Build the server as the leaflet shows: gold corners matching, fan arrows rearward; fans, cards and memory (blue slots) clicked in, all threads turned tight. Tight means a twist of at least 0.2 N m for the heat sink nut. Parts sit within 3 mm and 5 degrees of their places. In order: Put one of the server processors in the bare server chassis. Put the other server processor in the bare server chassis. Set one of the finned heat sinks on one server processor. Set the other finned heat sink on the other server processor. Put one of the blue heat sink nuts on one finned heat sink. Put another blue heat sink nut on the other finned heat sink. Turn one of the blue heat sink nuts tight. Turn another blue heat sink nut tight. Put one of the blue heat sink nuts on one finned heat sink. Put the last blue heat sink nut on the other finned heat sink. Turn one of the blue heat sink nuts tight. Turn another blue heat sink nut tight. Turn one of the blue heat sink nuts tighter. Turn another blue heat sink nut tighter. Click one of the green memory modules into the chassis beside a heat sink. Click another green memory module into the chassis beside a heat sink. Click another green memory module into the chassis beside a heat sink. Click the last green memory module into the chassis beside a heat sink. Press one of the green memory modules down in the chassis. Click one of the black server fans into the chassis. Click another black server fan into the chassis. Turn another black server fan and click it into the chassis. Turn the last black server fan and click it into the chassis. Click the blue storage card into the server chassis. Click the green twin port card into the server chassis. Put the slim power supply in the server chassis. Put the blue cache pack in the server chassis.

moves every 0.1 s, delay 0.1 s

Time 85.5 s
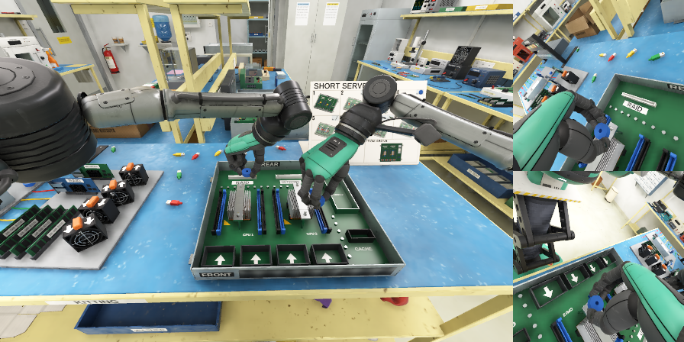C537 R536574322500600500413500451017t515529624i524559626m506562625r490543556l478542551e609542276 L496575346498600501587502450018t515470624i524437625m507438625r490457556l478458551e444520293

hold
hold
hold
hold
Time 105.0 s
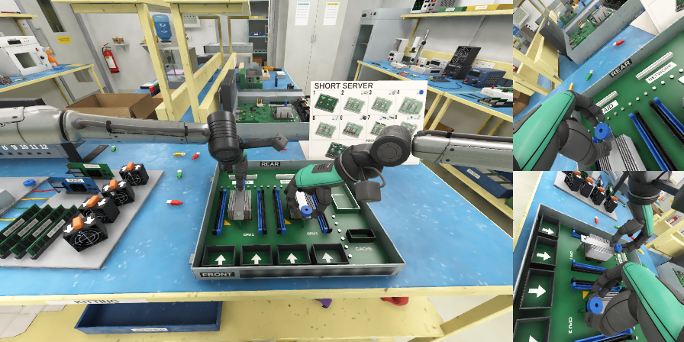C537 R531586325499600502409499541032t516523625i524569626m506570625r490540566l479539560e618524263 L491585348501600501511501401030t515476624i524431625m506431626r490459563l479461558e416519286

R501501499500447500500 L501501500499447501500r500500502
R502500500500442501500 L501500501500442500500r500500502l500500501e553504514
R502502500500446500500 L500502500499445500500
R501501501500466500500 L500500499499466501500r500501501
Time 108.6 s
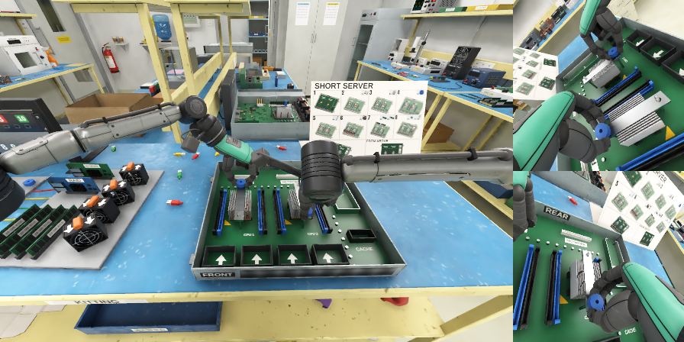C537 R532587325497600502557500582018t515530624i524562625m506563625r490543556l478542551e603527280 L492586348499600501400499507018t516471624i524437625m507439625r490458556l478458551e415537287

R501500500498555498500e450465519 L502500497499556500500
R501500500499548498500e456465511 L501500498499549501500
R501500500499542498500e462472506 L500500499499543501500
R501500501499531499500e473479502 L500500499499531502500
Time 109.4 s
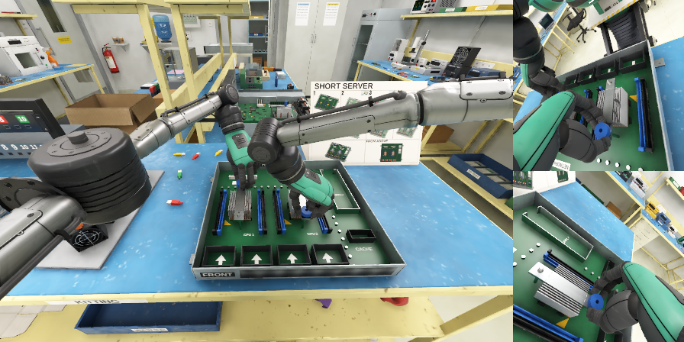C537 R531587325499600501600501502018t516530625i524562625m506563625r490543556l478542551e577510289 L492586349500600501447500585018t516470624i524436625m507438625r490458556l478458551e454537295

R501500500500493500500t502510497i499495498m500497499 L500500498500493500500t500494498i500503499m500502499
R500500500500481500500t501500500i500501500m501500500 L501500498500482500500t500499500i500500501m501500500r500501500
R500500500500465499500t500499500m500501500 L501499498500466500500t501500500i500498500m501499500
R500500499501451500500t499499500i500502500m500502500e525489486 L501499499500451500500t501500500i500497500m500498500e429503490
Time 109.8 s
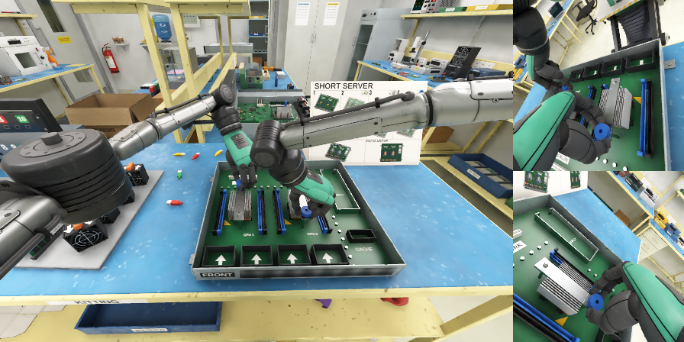C537 R531587325498600501598501519020t517529625i524564625m506564625r490543556l478542551e579510288 L492586348500600501434499575021t515473625i524436625m507438625r490458556l478458551e446538295

R500500498501443500500t499498500i500502500m500502500 L500498499500442499500t502500500i500497500m500497500
R500499497501440500500t499497500i500504500m500503500e542494475 L500498499500439498500t502501499i500496500m500496500e434495478
R500499498501443500500t499496499i500506500m500505500r500498503l500500502 L501497500500442498500t501503499m500496500
R500499500501447500500t499497500i500506500m500505500r500498506l501498505e543504471 L501498501500447498500i500499500e464480481
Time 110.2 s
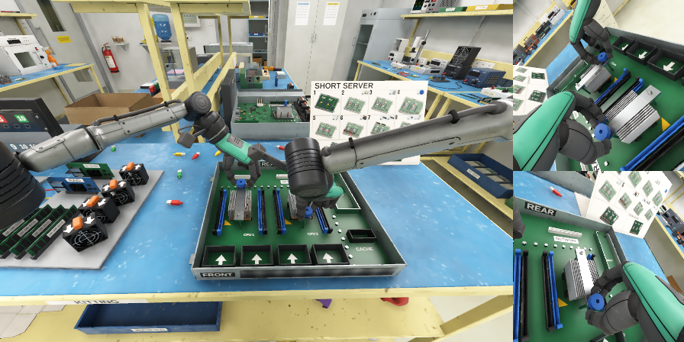C537 R532587325499600501554500584026t516526625i524566625m506567625r490542556l478542551e592506281 L492586348499600500400499504026t516475624i524432625m507434625r490458556l478458551e419538289

R500499501500451500500i500503500m500503500r500498506l500499503 L500499501501451499500m500499500
R500498502500454501500i500500501m500500501r500500503l501498505e540521473 L499499501501454499500m500498500r500501502l500501501e485471489
R500498502501456501500t500501500i500499500m500499500r500500502l500500503 L499499500500456499500t499500500i500499500r500502503l500501503
R500499503501458501500i500499500r500500502 L500499500500457499500r500501506
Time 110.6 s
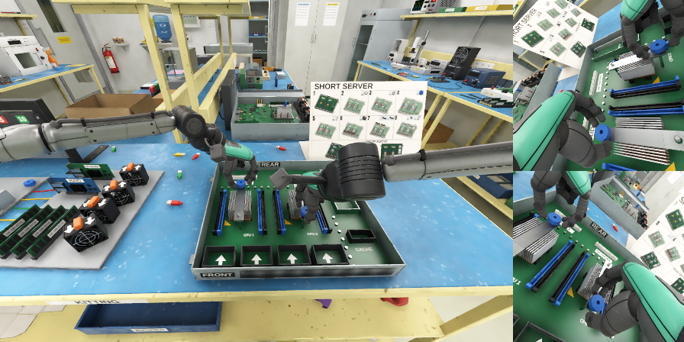C537 R531587325499600501488499599032t515523625i524571626m506570625r490540562l479540556e609511270 L492586349500600500420500439030t516477624i524432625m507432625r490459557l478459552e408529283

R500499502500459501500r500500502l500500502 L500499500500459499500l501502506e505493502
R499500501500461500500r500500502 L499500500500460500500r500500503l501500503
R499499501501462501500r500500502 L499500500500461500500r500500502l500500503
R500499501501462501500r500500502e507521499 L500500500500461500500r500500502l500500502e521491510
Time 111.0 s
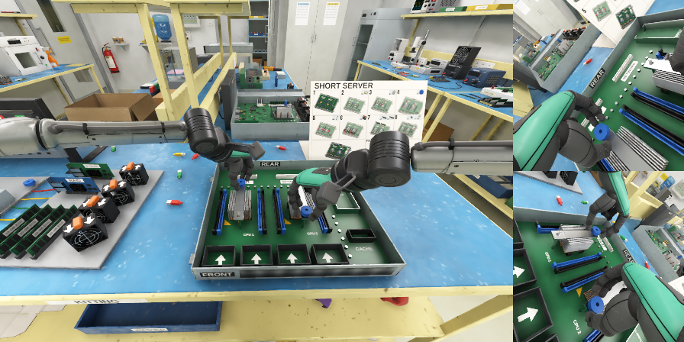C537 R531586326500600501435499576031t515524625i524570626m506570625r490540564l478540559e616516263 L492586348500600500467500406031t515477624i524431625m507431625r490460562l478460557e409524283

R501499500500462501500l500499501e505531504 L501500499500461500500r500500502l501501503e515493507
R501500499500461500500e501535509 L500500499500461501500t500499501r500500502l501501502e529496513
R501500499500455500500t499501499e494535516 L500501499499455501500r500500502
R501501499500449500500 L500501500499448500500e546500516
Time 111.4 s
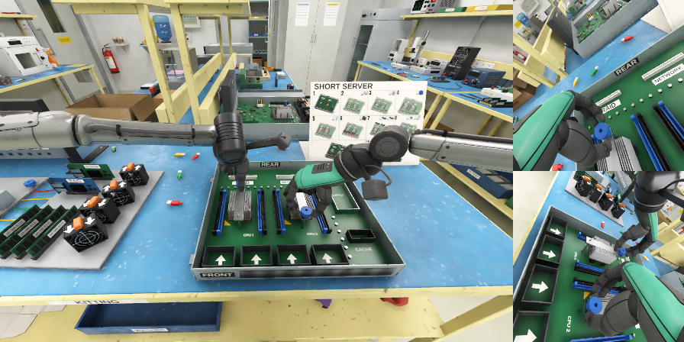C537 R531586325500600502405499531032t516523625i524570625m506570625r490540566l478539560e618526264 L492586348501600501522501402031t515476624i524431625m507431625r490460565l479461559e418521287

R502501500500444500500l501500500 L501500501500443500500
R502501501500442500500 L500500501500443500500e551508512
R502502500500458501500 L500502499499459501500
R500500500500481500500t500500501 L500501499499481501500
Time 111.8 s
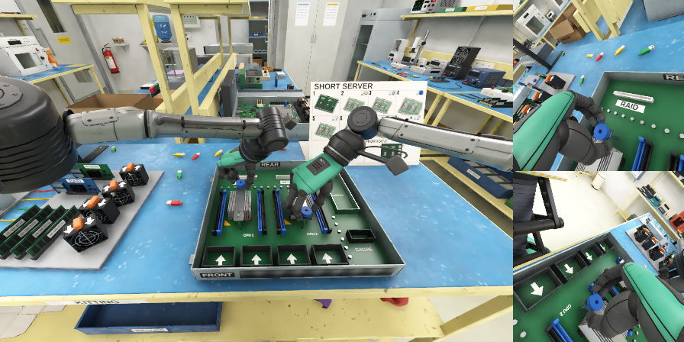C537 R531587325499600501411500455031t515524624i524570625m506570625r490540566l479539560e609534275 L492586349501600502584500446030t515476625i524431625m507431625r490460566l479461560e437523293

hold
R500499498
hold
L500500500
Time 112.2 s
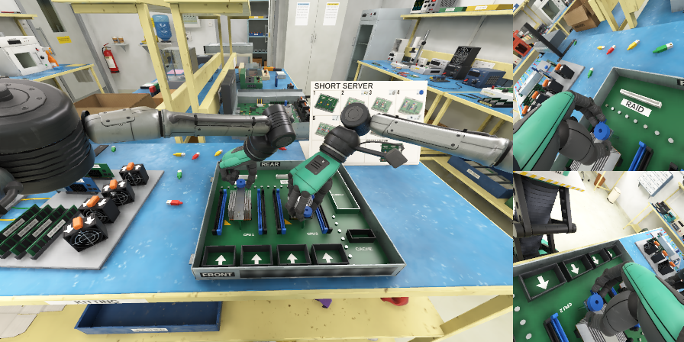C537 R532587325499600501414500448031t515524625i524570626m506570625r490540566l479539560e606535278 L492586348500600501588500453030t515476625i524431625m507431625r490460566l479461560e442524294

Rt500506500i500495500m500496500 Lt500495500i500503501m500504501
L500499500t500494500
R500500500t500506500i500494500m500496501 Li500504500m500505500
Rt500501500i500494500m500496501 Lt499499500i500506500m500506500
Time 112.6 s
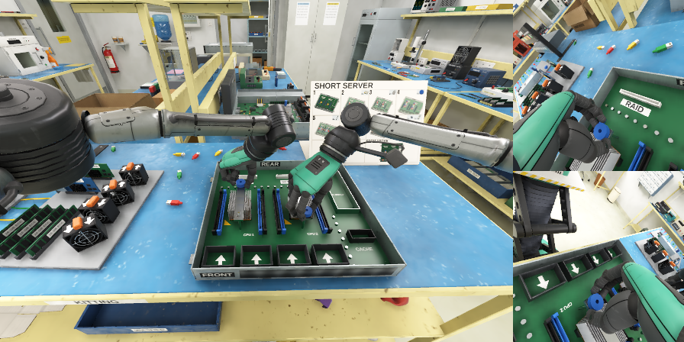C537 R532587325499600501414500449023t515528625i524566626m506566625r490540566l479539560e606535278 L492586348500600501588500453024t516472625i524433626m507434626r490460566l479461560e442524294

Ri500498500m500495500 L499499500t500495499i500503499m500503499
Rt501508498i499497499m500498499 Lt500489497i499505499m499505498r500499498l500500498
Rt502517495i499494497m500496497r500500497l500500498 Lt501481494i499506497m499507496r500500497
Rt502521493i499492497m500494496 Lt501483495i499505498m499506497l501500497
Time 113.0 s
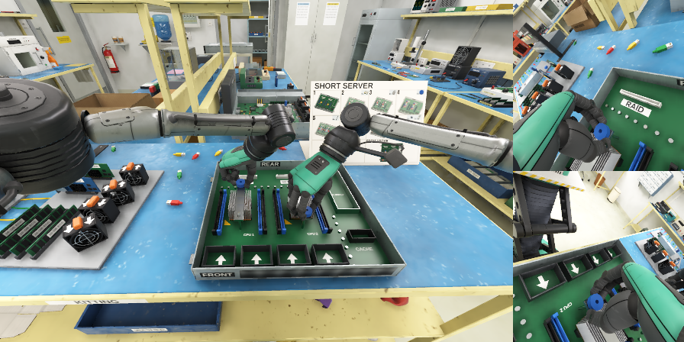C537 R532587325499600501414500448021t515528625i524564626m506564626r490540566l479539560e606535278 L492586348500600501588500453019t516471625i524437625m506436625r490460565l479461559e442524294

R499499499500505500500t502516496i499493498m500495498r500500497l501500497 L499499499500505500500t501485495r500500497l501499497
R498498499500517500500t502514496r500500497l501501497 L499499499500518500500r500500497
R498498499500532500500t502515496i498492498m500494498r500500497 L499499499500533500500l500500498
R498498499500547500500m500495498r500500497l500500498 L499498499500547500500t500484495i499506498m500507497r500500497l500500498e459490490
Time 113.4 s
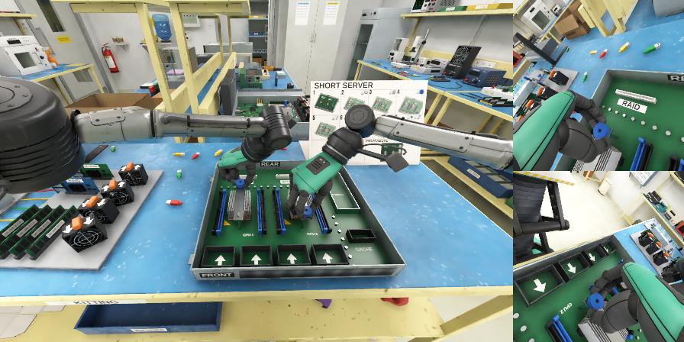C537 R532587325500600501407500463019t514530624i524564625m506564625r490540562l479539556e608535276 L492586348500600500579500439018t516470624i524437625m506436625r490460561l479460555e439524293

R497498499499554500500i499493498r500500497l500500498 L499498499500553499500t500482494i499507498m500508497l500500498
R497498500500553501500t503517495i499492498l500500498 L499498499500552499500r500499497l500499498e455497485
R497498501500549501500t504520493i499491497m499494497r500501497l500501498 L499498500500549500500l500499498
R498498501500546501500t504522492m499493497l500501498e508488487 L500497501500547500500i499508498r500499498l500499498e466503485
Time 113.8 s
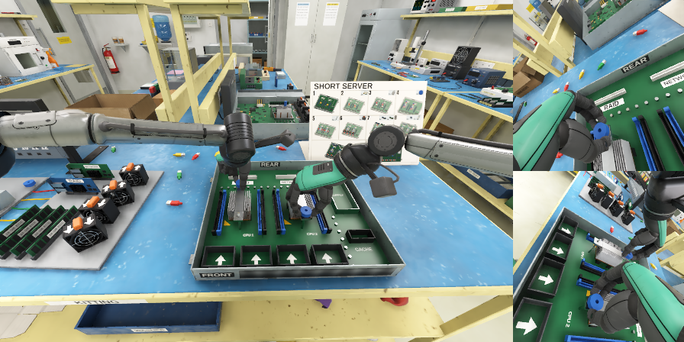C537 R532587325500600501406500534019t514529625i524563625m506563625r490540559l479540553e618532265 L492586348500600500520500402018t517469624i524437625m506436625r490459558l479460553e422522289

R498498501500545500500 L500497502500546499500
R499498502501544500500t504522493m500495498r499501499l500501499 L500497503501545499500e476502487
R499498502501544500500l500501499 L500497503501544499500t499482494r500499499l500499499
R500498502500544500500 L501497502501543499500
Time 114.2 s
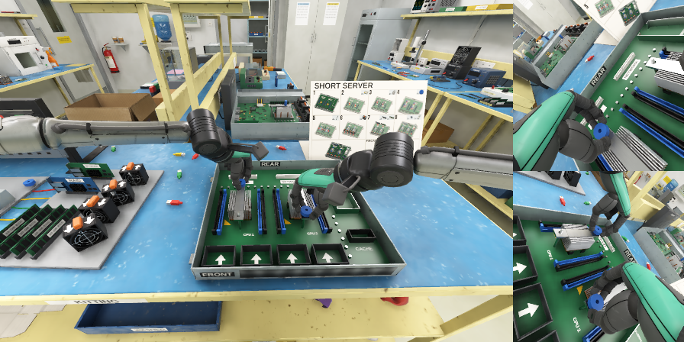C537 R532587325499600501444499583018t514529624i524562625m506562624r490541557l478541552e620529262 L492586348499600500457500410018t516470624i524438625m506437625r490459557l478459551e410523283

R500498502500544499500t505522493r500501499 L501497502500543499500
R500499501500544499500 L502497501500544499500t499481494i499506498r499499499
R500499501500544499500 L502497501500544499500e507529507
R500499501500547499500 L502498500500547499500
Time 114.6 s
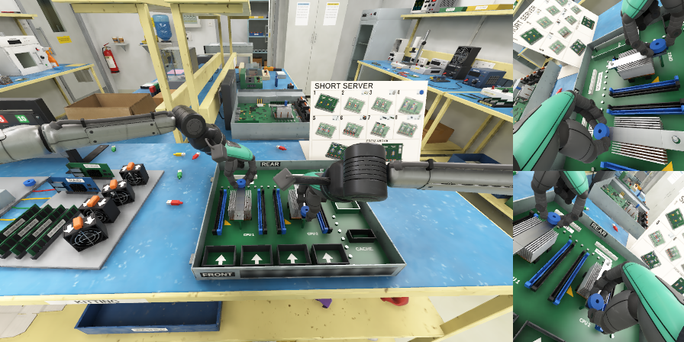C537 R532587325498600501503499600018t514530624i524563625m506563624r490542556l478542551e614527269 L492586348499600500413499451018t516470624i524438625m506437625r490458556l478458551e408529282

R501499501500553499500 L502498500500552499500
R501499502499557499500e454499535 L502499499500557499500
R500500501498559499500t505521493i498490497r500501500e451486530 L502499499500559499500
R501499501499556498500e450471522 L502499499499557500500
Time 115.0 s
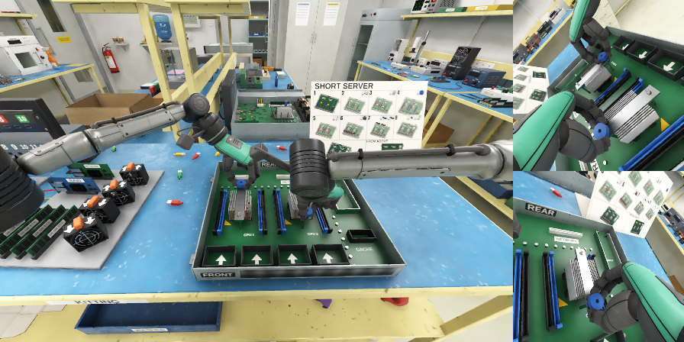C537 R532588325497600501570501571018t514530624i524563625m506563624r490542556l478542551e600527283 L492586348499600501403499524018t516470624i524438625m506437625r490457556l478458551e418539289

R501500501499549498500e457467513 L502499499499550500500
R502500501499544498500e461470508 L502499500500544500500
R502500501499534499500e471476503 L502499500500534501500
R502500501499519499500 L502499500500519501500
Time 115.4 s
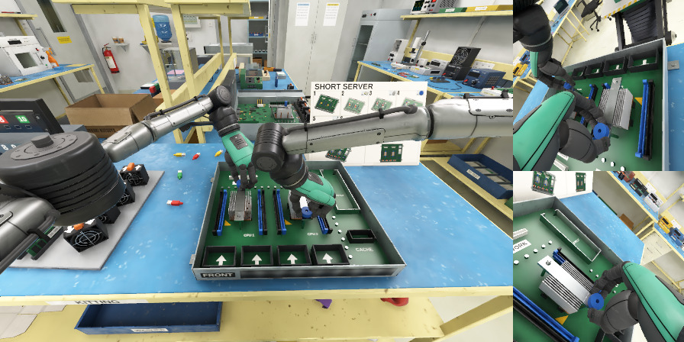C537 R532588325499600502599501512018t514530624i524563625m506563624r490543556l478542551e582516289 L492587348501600501439500579018t516470624i524438625m506437625r490457556l478458551e444539295

hold
hold
R501500501499488500500t504517495i498492498m500495499 L502499499500488500500t498487496i499504499m500505498
R501500500500475500500t502507498i499497499m500498499 L502499498500475500500t499495499i500501500m500502499
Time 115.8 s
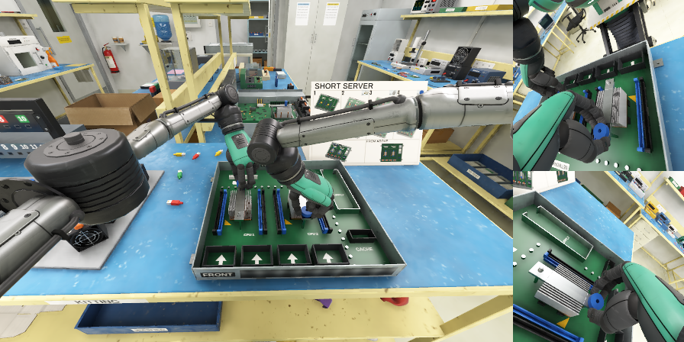C537 R531587325499600502600501503018t514530624i524563625m506563624r490543556l478542551e578512289 L492586348500600501446499584018t516470624i524438625m506437625r490457556l478458551e453538295

R501499500500459500500t499500500i501500500m500501500e519489489 L502499498500459499500t500501500i500499500m500499500e433504494
R501500500500447500500t499499500i501501500m500502500 L503498499500447499500i500498500m500499500
R501500500501440500500t499498500i500502500m500502500e537491478 L501498500500440499500t502500500i500498500m500498500
R500500498501440500500t499498500i500503500m500503500 L501498500500440499500t502500500i500497500m500497500e441493478
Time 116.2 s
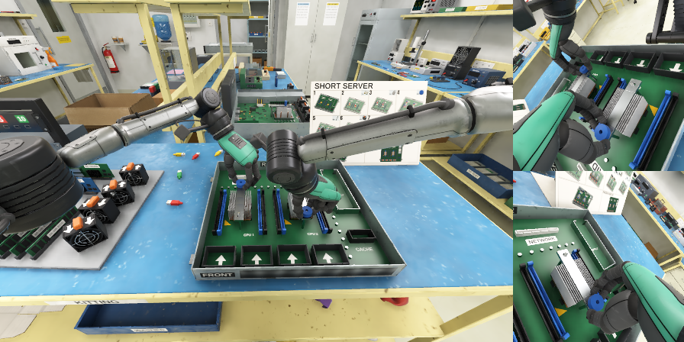C537 R532587325498600501579501561022t515528625i524565625m506565624r490543556l478542551e586509285 L492586348499600501407499537023t514474625i524436625m506436625r490457556l478458551e429539292

R500500498501444500500t499496500i500505500m500504500 L501498500500444498500t502502499i500496500m500496500
R500499500501449500500i500505500m500502500 L500498501501449498500i500497500
R500499502500452500500i500503500r500500501l500500501e538510471 L499499502501452499500e480478487
R500498503500454500500i500501500m500500501r500498503 L499499501500454499500
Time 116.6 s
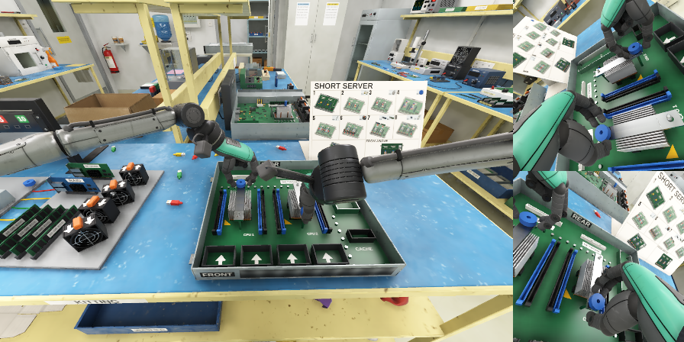C537 R531587325499600501513499599030t514524625i524570625m506568624r490543556l478542551e603510274 L492586348499600501408500461028t516476624i524433625m506432625r490457556l478458551e410535284

R500498502501455500500t501500499i500499500m500501500r500497504l501498505e526509475 L499499501500455499500r500500501l500500501
R500499502501458501500m501501500r500497505l500499503 L499500500500458499500r500501502
R500499502500461501500t501500500r500499506l501497504 L500500500500460499500i500499500m500499500r500501504l501502504
R500500501500462501500l501498503 L500500500500461500500t499500500l501502506
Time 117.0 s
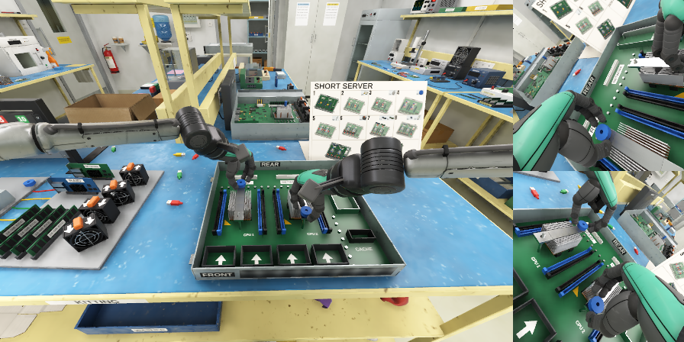C537 R531587326499600501452499588030t515524624i524569625m506569625r490540561l478540555e614513265 L492586349500600501447501415029t516476624i524433625m506431625r490458557l478458552e407526282

R500500501500463501500r500501503l501499503e509520497 L500500500500462500500t499500501i500498501r500501506l500501503
R500499500501463500500e509530501 L500500499500462500500l500500502
R501499499501462500500m500501501r500500501e505534505 L500500499499462500500r500500503l500500502e513497507
R502500499500458500500l500500501e499535511 L500501499499459501500r500500502
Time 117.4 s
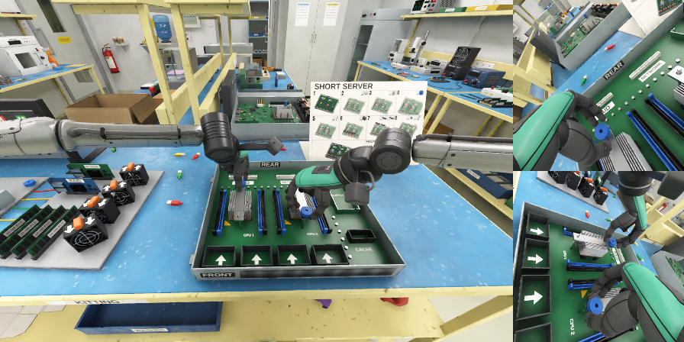C537 R531587326499600501414499552031t515523625i524569625m507569625r490540565l479539558e618521263 L492586348501600501499501400030t515476624i524430626m506431625r490459563l478460556e414524285

R502500500500452500500 L500501500499452501500r500500502
R501501500500446500500 L501500500500446501500l501500501e548501516
R502501500501442500500 L500500501500442500500r500500502l501500501
R502501500501447501500 L500501500499447500500
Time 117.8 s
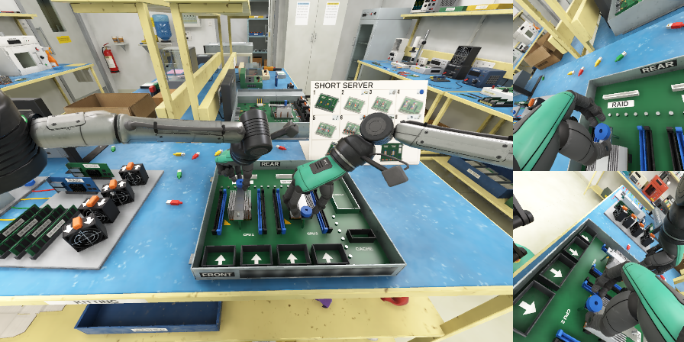C537 R531587325500600501401500485031t515523625i524569625m507570626r490540566l479539559e614531270 L492586348501600501563501423030t515476625i524430626m506431625r490459565l478460558e428524291

R501501500500468501500 L500501499499468500500e529506505
Ll500501501
hold
R500500499500500499500
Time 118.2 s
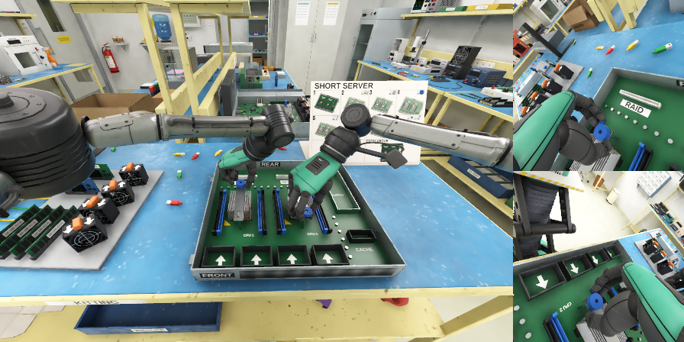C537 R532588325498600501414499448031t515524625i524569625m507570626r490540566l479539559e606534278 L492586348501600501588500452030t515476625i524430626m506431625r490459566l478461559e440526294

hold
hold
Rt500505500i500497500m500495500 Lt500495500i500505500m501503501
R500499499t500506500i500496500m500494500 Lt500494500i500507500m501504500
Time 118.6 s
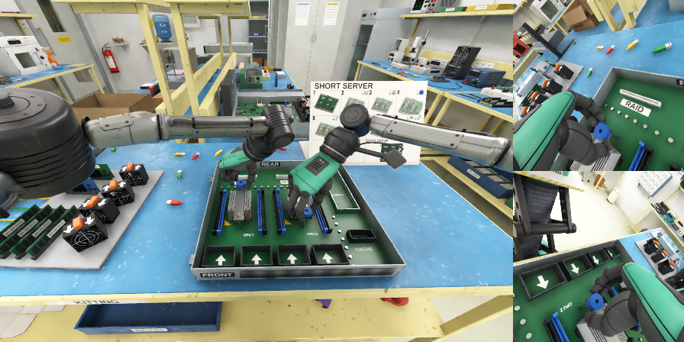C537 R532588325499600501414499448031t515524625i524569625m507570626r490540566l479539559e606534278 L492586348501600501588500452030t515476625i524430626m506431625r490459566l478461559e440526294

Ri500496500m500494500 Lt500494500m500505500
Rt500505500i500496500m500495500 Lt500499500i500505500m500506500
Rt500500499i500496500m500499499 Lt500497499i499503499m500501500
Rt500503499i500499500m500497499 Lt501489497i499506498m500503498r500500498l501500499
Rt501511497i499497499m499494498r500500499l500501499 Lt502481494i498509497m499506497r500500497l501500497
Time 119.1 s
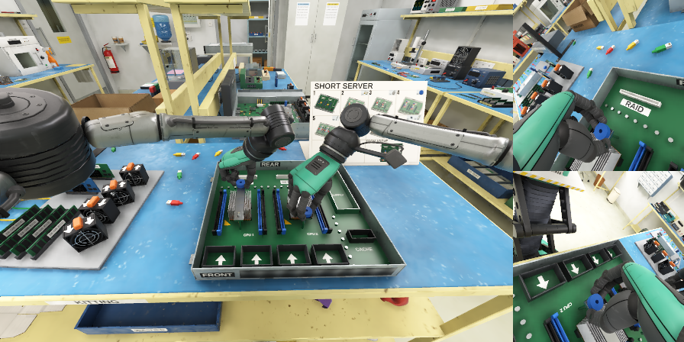C537 R532587325499600501414500448022t515528625i524564626m507564626r490540566l479539559e606534278 L492586348501600501588500452021t515472625i524436626m506436626r490459566l478461559e441526294

Rt501517496i499495498m499492497r500500497l501500497 Lt502479493i498510497m499508497
R500499500500504500500t501515496 L500499500500503500500t502479493i498511496r500500497
R499499499500516500500i499493498m500492497r500500497l501501497 L500499499500516500500t502481494r500500497l501499497
R498499499500531500500r500500497l501501498 L500499499500531500500t502486496i499509497m500504498
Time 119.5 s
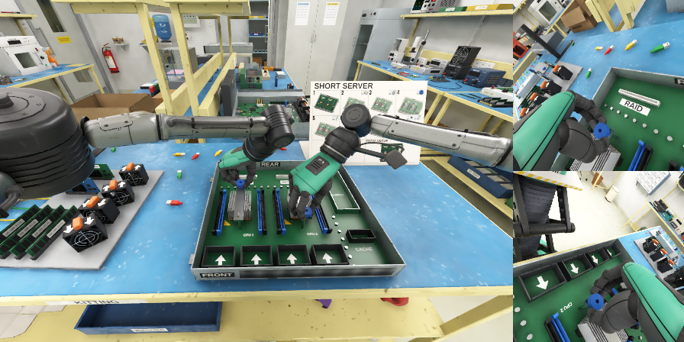C537 R532588325499600501412500452019t515530624i524564625m506563625r490540563l479539556e606534278 L492586348501600501586500449018t515470624i524437625m505437625r490460563l479461557e440526294

R498498499500546500500l500500498e526493472 L499499499500545500500r500500497e461491491
R498498499500553500500t502515496m500494498r500500497l500500498 L499499499500553500500t501486496m501504498r500500497l500500498
R498498500500552500500l500500498 L499498499500552500500i498508498m501505498l500500498
R498498501499547501500t503518495i499493498m500493497r500501497l500501498 L500498500500547500500t500484495i498509497m501506498r500499497l500500498e461500485
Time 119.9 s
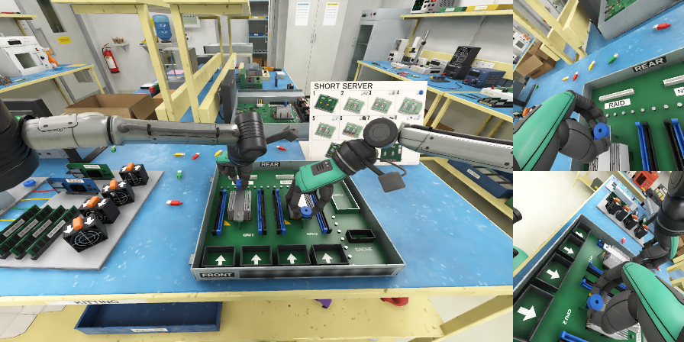C537 R532587326500600501401500515019t514529624i524563625m506562625r490540560l479539554e616532268 L492586348500600500537500407018t516470624i525437625m506437624r490460559l479460553e426524290

R498498501499545501500t503520494i498492498m500492497e509489486 L500498501500544499500t501482494i498511496m500507497l500499498
R499498501500544500500t503522493l500501499 L500498501500543499500t501481494m500508497
R499498501500543500500t504522493r499501499l500501499 L500497502500543499500i498511497r500499499e478503488
R500498501500543500500r499501499e495498506 L500497502501543499500l500499500
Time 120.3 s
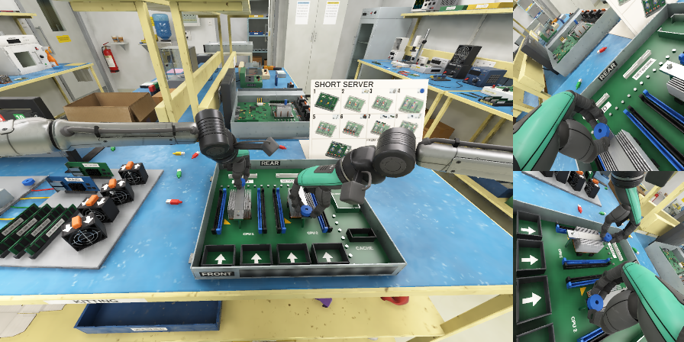C538 R532586325499600500429499571019t513529625i523562625m507562625r491541558l479541552e620527262 L492586348500600500475500403017t515470624i525438625m506437624r490459557l478459551e412524284

R500499501500544500500 L501497501501543499500
R500499501500545499500m499491496r500501499l500501499 L501498501501544500500t501479493r499499499l500499500
R500499501500545499500e478492527 L502498501500544500500e502515503
R500500500500545499500 L502498500500544499500e509513507
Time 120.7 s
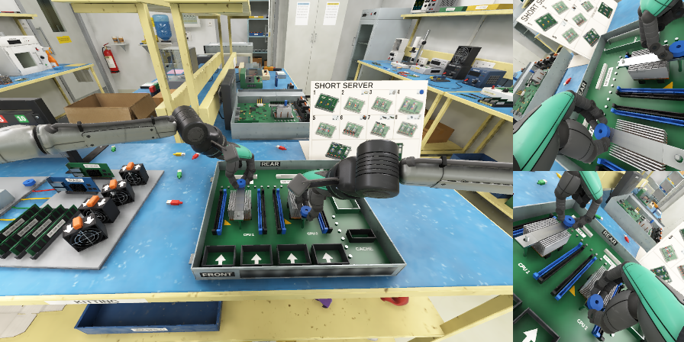C537 R532587325498600501483499599018t513529624i523563625m506562626r490542557l478542551e617527266 L492586348499600500423499436017t515471624i525438625m506438624r490458556l478458551e407528282

R501500500500547499500 L502498500500546499500
R501500500499552499500 L502499499500551500500
R501500501499556499500e453497536 L502499498500556500500
R500500500498559499500e450486531 L502499498499559500500
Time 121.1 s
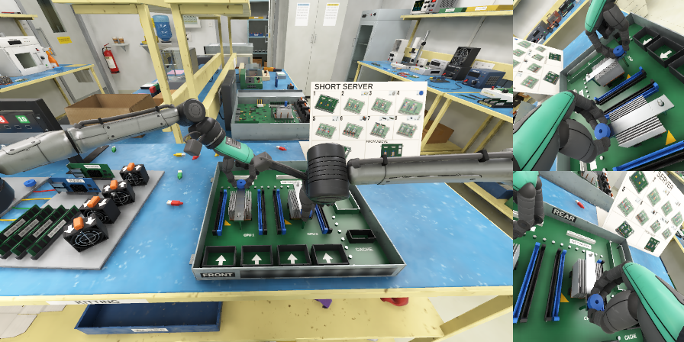C537 R532587325497600502550500586018t514530624i523563625m506562625r490542556l478542551e605525279 L492586348500600501400500499017t516470624i525438626m506438625r489457556l478458551e413536286

R500500500498557498500e448471523 L502499498499558501500
R501500500498551498500e454467514 L502500498499551501500
R501500500499545499500e458471508 L501500499499545501500
R501500501499537499500e469482505 L501500500499537501500
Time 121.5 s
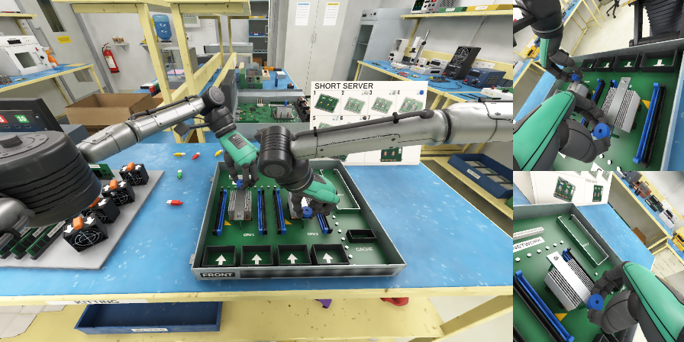C537 R532587325498600502596501528018t514530624i523563625m506562625r490542556l478542551e586516288 L492586348501600501427500568017t516470624i525438626m506438625r489457556l478458551e436538294

R501500501499521499500 L501500499499522502500
Rt505521493i499491497r500501499
R501500501499502500500
L501500499500500501500
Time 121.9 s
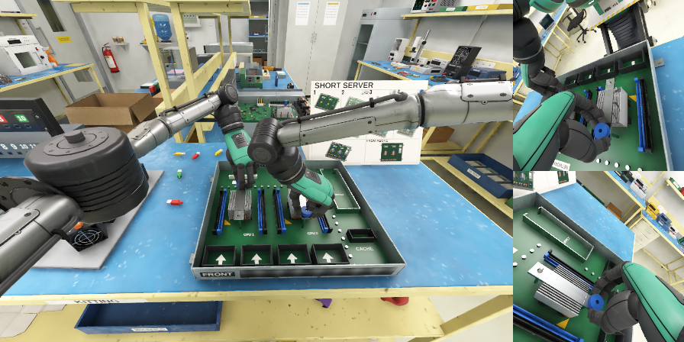C537 R532587325499600502600501502018t514530624i523563625m506562625r490543556l478542551e578511289 L492586348501600500447500585017t516470624i525438626m506437625r489457556l478458551e453537295

hold
hold
R500500500499488500500t504514496i499495498m500495498 L501500498500489500500t500487496i498507497m500504498
R500500500499474500500t501503500i500499500m500499500 L501499498500475500500t500497500i499502500m500501500
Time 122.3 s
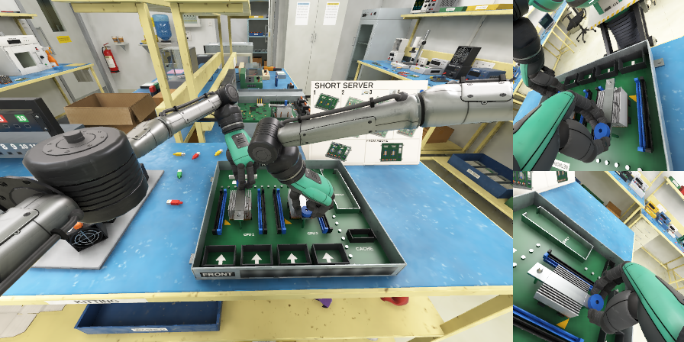C537 R532587325499600502600501503018t514530624i523563625m506562625r490543556l478542550e578511289 L492586348500600501446499584017t516470624i525438626m506438624r489457556l478458551e453537295

R500500500500459500500t499499500i500501500m500501500e518490489 L501499498500459500500t500501500i500499500m500499500e435501494
R500500499501447500500t499498500i500501500m500502500 L502499499499447499500i500498500m500498500
R500500499501441500500i500502500m500502500e537491479 L501499500500441499500t501500499i500498500m500497500e431496480
R499500499500440499500t499498500i500502500m500502500 L500499500500440499500t502500499i500497500m500497500
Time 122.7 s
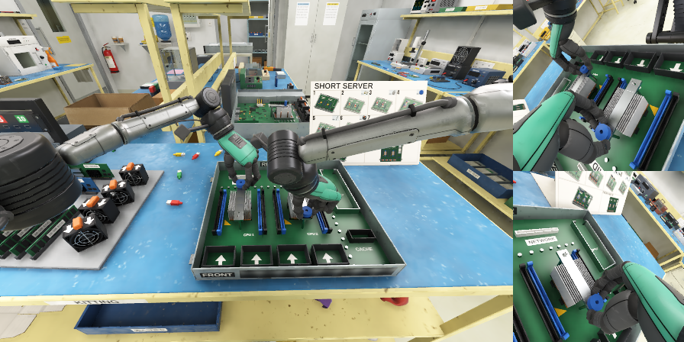C537 R532587325498600502579500561023t514527625i523565625m506564626r490543556l478542550e586508284 L492586348499600500407499537023t514474625i525437625m506436624r489457556l478458551e429538292

R499500499500444500500t500496499i500506500m500505499r500499502l500499501e543501473 L500498500500444498500t502502499i500493500m500495500r500501502l500501501e454485479
R500500500501449500500r500498506l501498505 L500499500501448498500t501503500i499495500r501503503l501502505e467477482
R500499501501453501500t501498500m501504500r500499504l500498504 L500498501501453499500m500497501r500502506l500501503
R500499502501456500500r500497504l501498506e532512473 L499499501500456499500r500501504l501502506e493469490
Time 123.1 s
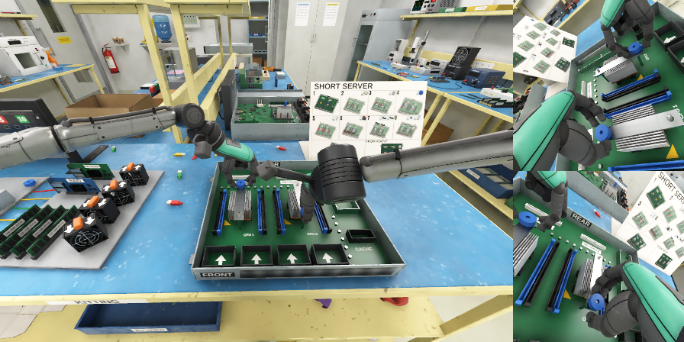C537 R531587325499600501513499599031t514523624i523570625m506569625r490541559l478540553e603508274 L492586348499600501408500461030t516476624i524431626m506431625r490459559l478460554e410532284

R500498503501458500500i500500501r500499505 L499498502500458499500t500499500
R499498502500459501500i500499500l501499504 L499499500500459499500r500500502e504483499
R499500501500461501500t500501500m500499500 L500500499500461499500r500500502l500500502
R499500501500462501500r500500502 L500500500500462500500t499500500r500500502
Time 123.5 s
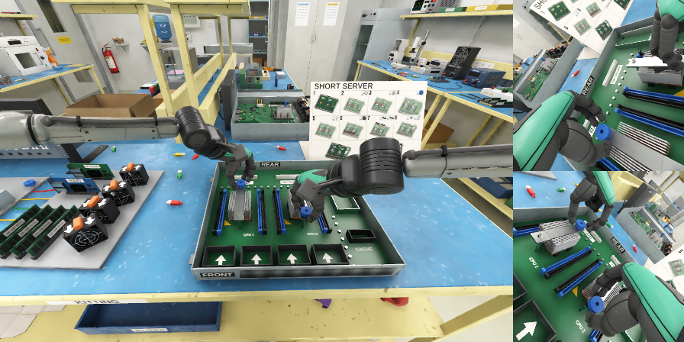C537 R531587326499600501455499589032t515523625i523570625m507570625r490540564l479539558e614513265 L492586349500600500446500416030t516476624i524430626m506430625r490460563l479461558e408522282

R499500501500463500500l500500501e508516497 L500500500500462500500r500500502
R500499500500463500500e507527502 L500501499500461500500r500500502
R501499499500462501500e507535504 L500501499500462500500r500500502e515497507
R502499499500460501500e502538509 L500500500499460500500e531496512
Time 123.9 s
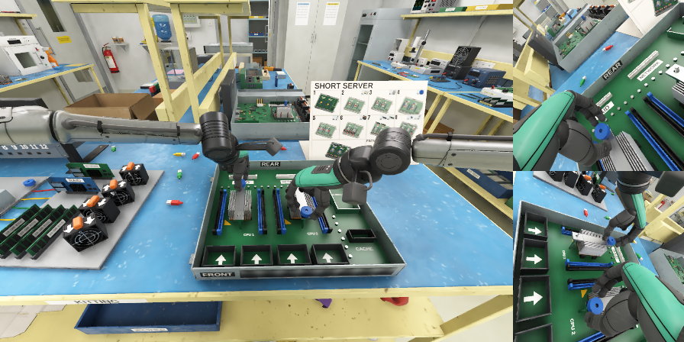C537 R531587326500600501416499554032t516523625i523570625m507569625r490540566l479539560e617519263 L492586348501600501497501400030t515476624i524430626m506430625r490460565l478461559e414519285

R501500499500454500500 L500501500499453500500
R501502499500447500500 L500501500499447501500
R501500500501442500500 L500500501499443501500e551506514
R502501500500444501500 L501501500499445500500
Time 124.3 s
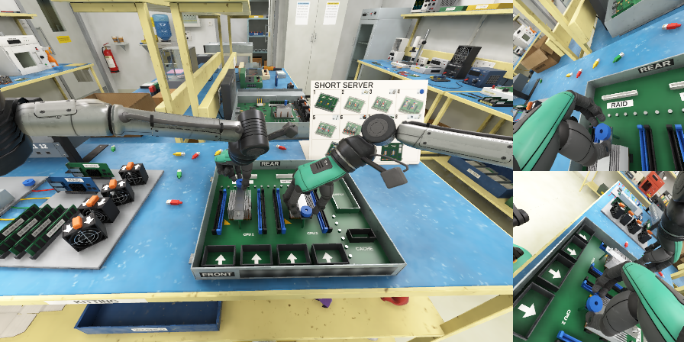C537 R531587325499600501401500489031t515524625i523570625m507569625r490540566l479539560e615531269 L491586348501600501560500420030t515476624i524430626m506430625r490460566l478461559e428518290

R501500500500463501500 L501500499500464500500
L500501498500485501500
hold
R500500499500500499500
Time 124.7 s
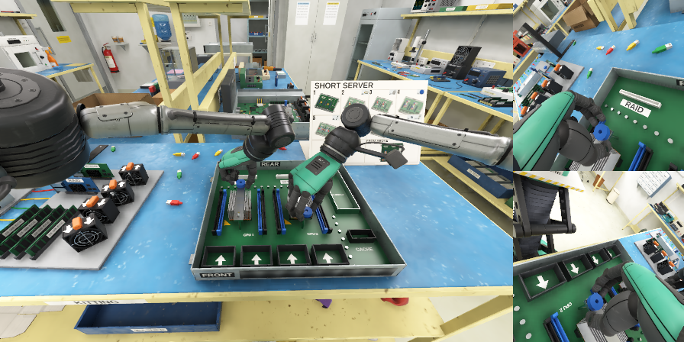C537 R532587325498600501414499449030t515524625i523570625m507569625r490540566l479539560e606534278 L492586348500600501588500453030t515476624i524430626m506430625r490460566l478461559e442522293

hold
hold
Rt500506500i500496501m500495500 Lt500496500i500506500m500505500
Ri500491501
